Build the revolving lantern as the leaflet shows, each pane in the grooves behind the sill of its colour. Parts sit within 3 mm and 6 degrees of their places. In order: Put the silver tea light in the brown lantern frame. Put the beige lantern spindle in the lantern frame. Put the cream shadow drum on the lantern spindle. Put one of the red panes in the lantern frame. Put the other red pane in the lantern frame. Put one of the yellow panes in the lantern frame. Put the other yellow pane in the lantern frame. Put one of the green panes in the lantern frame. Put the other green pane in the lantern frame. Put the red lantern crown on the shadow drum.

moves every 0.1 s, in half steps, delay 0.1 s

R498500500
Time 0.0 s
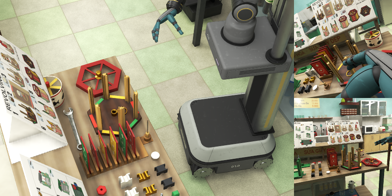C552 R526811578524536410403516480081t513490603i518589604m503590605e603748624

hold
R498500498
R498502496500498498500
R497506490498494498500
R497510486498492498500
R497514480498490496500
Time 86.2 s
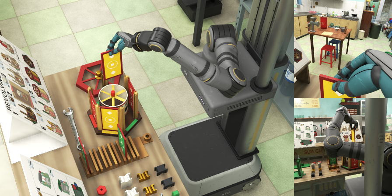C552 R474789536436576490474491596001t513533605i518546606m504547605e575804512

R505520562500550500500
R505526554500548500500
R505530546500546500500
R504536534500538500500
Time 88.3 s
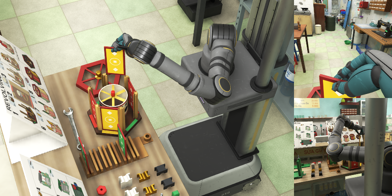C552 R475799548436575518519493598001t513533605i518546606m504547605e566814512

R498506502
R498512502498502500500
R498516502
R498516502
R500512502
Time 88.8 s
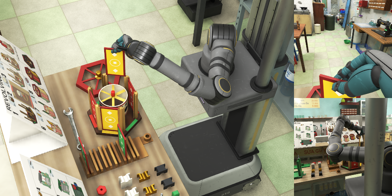C552 R475801548436575518520494598001t513533605i518546606m504547605e566814512

hold
hold
hold
hold
R498518502
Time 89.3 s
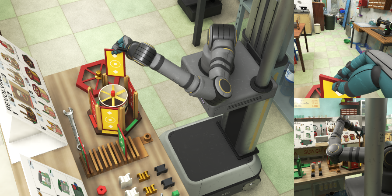C552 R475802548436575518520494598001t513533605i518546606m504547605e566815512

R498538502
R498564502
R498582502e532534498
R498596502500498500500e534540500
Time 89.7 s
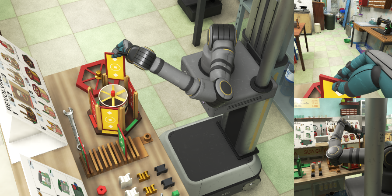C552 R475810548436575518520494598001t513533605i518546606m504547605e569819512

R498600502e540530500
R498602502e538522500
R500600502e538514500
R500592502e532508500
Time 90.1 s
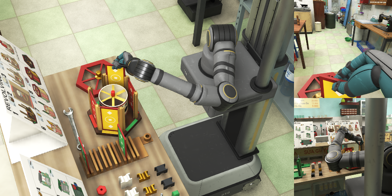C552 R475826548436575517519494598001t513533605i518546606m504547605e575823512

R500578502e524508501
R498556502t502506498e514508501
R498538500
hold
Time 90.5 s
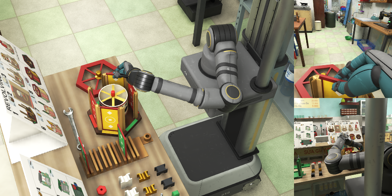C552 R475836548436575517519494598002t513532605i518546606m504547605e577825512

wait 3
Rt501505499i500496499
Rt500502500i500499500m500499500
Rt500499500i500501500m500501500
Rt500499500i500501500m500502500
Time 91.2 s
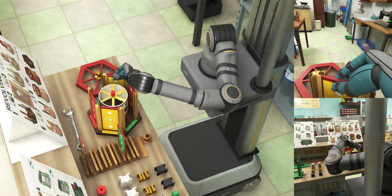C552 R475838548436575517519494598004t513531605i518547606m504548605e578825513

Rt500498500i500502500m500502500
Rt500497500i500503500m500503500
R500500502t500495500i500507500m500506500
Rt500495499i500506499m500504500
hold
Ri500501499
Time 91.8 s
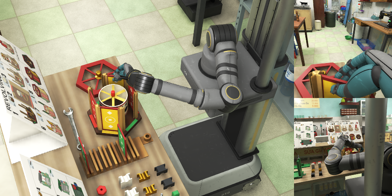C552 R475838548436575517519494598014t513526605i518553606m504553605e578825513

R498500502
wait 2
R508480500
R514460495500498500500
R515446489496486496500
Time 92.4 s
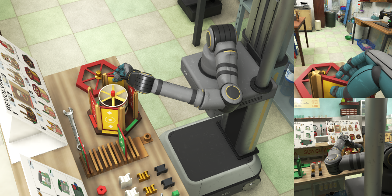C552 R475837548436575517519494598016t513525604i518553605m504553605e579824512

R509448481490472493500
R496456472487460491500
R488462465487454491500e522444497
R480470457492450492500e516452499
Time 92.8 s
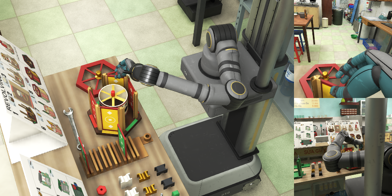C552 R477829544437577504505498600016t513525604i518553605m504553605e582816512

R475474453494450492500
R471478450496448494500
R469482448496448496500
R467486446498448498500
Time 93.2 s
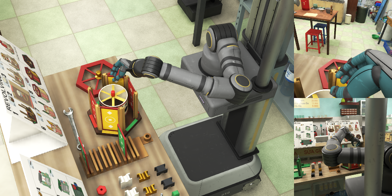C552 R474826537441580487481502598016t513525604i518553605m504553605e584810512

R467488446500448500500
R467490444500448500500
R467492444500448500500
R465494444500448502500
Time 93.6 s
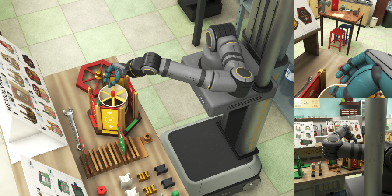C552 R468823526449580469451503587016t513525604i518553605m504553605e584800513

R465496444500448502500e483448513
R465498444500448504500
R465498442500448504500
R465498444500448506500
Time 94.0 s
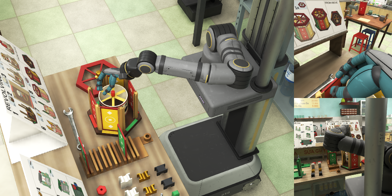C552 R463823516459580456428502570016t513525604i518553605m504553605e580791515

R465500442500448506500
R465502444500448506500
R467504442498448506500e447460523
R467506442498448506500e443472519
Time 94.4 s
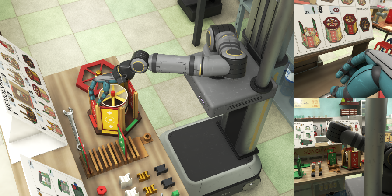C552 R458823506471580447412499547016t513525604i518553605m504553605e573783519

R467508442498446506500e439484517
R467510442498446506500
R469512442496446506500
R471516442496448506500
